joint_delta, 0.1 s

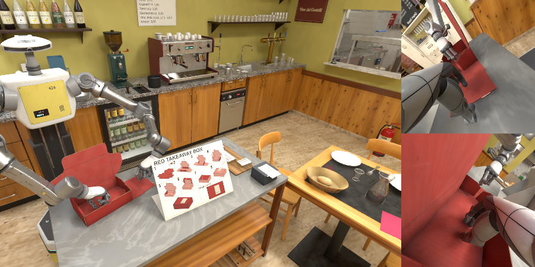R joints 81 31 -127 73 5 23 71, 622 -20 819, 0 1 -100, 1 100 1, 21, tips 16 32 134, 26 69 136, 7 70 135, -11 43 72. L joints 36 48 -40 82 101 -68 -72, 610 264 821, 0 -14 -99, 0 99 -14, 29, tips 14 -19 124, 17 -81 124, 7 -47 80, -10 -43 71. Torso joints 794. Base. Camera 1555 -307 1723, -58 65 -49, 73 68 3

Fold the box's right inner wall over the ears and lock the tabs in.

R485499507489501504488508t499492501i500500500m500500500r500500500 L500496498494498501496501t500500498i500498500m499500500r499500500
